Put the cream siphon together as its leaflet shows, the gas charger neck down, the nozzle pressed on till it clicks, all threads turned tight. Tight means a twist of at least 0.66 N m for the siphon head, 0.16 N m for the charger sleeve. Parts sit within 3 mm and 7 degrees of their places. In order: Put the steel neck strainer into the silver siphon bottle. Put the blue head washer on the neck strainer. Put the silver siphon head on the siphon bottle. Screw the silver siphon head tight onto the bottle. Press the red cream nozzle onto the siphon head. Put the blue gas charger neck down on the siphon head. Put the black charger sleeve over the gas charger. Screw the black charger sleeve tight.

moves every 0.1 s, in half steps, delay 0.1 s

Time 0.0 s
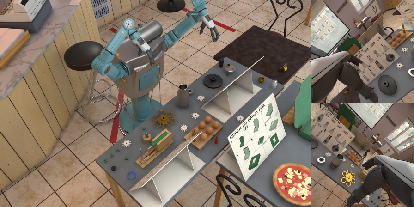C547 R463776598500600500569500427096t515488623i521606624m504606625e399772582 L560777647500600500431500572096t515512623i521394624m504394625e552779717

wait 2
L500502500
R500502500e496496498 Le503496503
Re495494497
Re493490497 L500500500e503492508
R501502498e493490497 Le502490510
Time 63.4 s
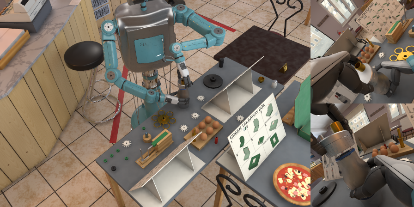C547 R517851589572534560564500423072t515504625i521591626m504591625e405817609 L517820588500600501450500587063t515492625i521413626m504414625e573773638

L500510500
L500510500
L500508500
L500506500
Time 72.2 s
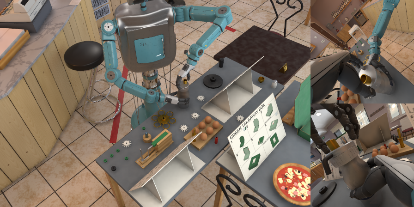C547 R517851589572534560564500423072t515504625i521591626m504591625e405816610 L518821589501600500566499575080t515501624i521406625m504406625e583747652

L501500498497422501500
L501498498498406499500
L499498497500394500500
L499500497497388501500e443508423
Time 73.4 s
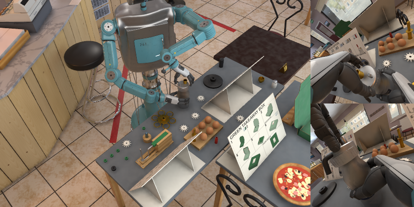C547 R517851589572534560564500423072t515504625i521591626m504591625e405817609 L517822589500600499401500511080t515501624i521406625m504406625e552749623

L502524501500464500500e481518489
Le495514496
L500502500
hold
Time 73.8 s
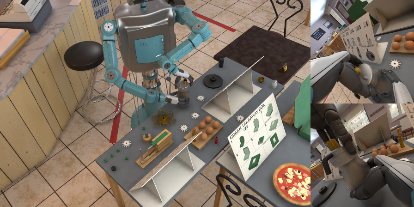C547 R517851589572534560564500423072t515504625i521591626m504591625e405817609 L518827588501600499402500480080t515501624i521406625m504406625e546750620

hold
hold
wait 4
L502500501
hold
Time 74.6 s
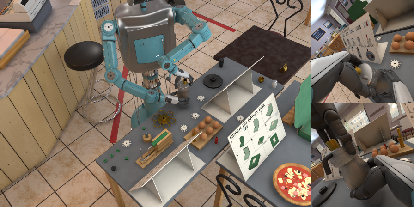C547 R517851589572534560564500423072t515504625i521591626m504591625e405817609 L518827589500600499402500480080t515501624i521406625m504406625e546751620

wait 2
Lt500495500i500505500m500505500
L501500498500502500500
L501500498500504500500t500495500i500505500m500505500
L500500500500504500500t500495500i500505500m500505500
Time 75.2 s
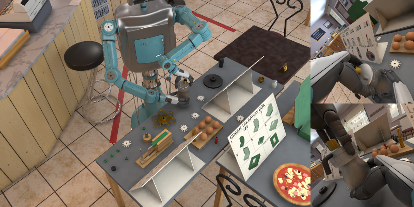C547 R517851589572534560564500423072t515504625i521591626m504591625e405817609 L518827589500600499402500481073t515497624i521410625m504410625e547750620

L500500500500504500500t500501500i500505500m500505500
L502500501500506500500t500501500i500505500m500505500
L502500501500510500500i501500500m500501500
L500500500500516500500t500492500i500502500
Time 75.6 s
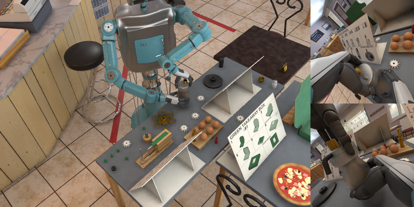C547 R517851589572534560564500423072t515504625i521591626m504591625e405817609 L518827589500600499401500484068t516497624i521415625m504415625e547750621

L498500499500532500500t499484500i500506500m500502499
L498500499500550500500t499480499i500510499m500504499e514482509
L499502502500576500500t499483499m500505499
L499502502500596500500t499483499i500511499m500507499e543470526
